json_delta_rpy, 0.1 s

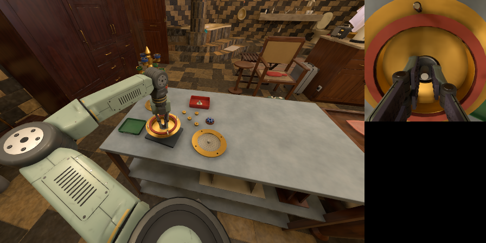R 687 69 80, 0 0 -100, -26 97 0, 16. Base. Head -3 44. Camera 238 -4 525, 72 -4 -69, -5 -100 0

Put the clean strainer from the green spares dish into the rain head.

{"arm": {"grip": 0.25}}
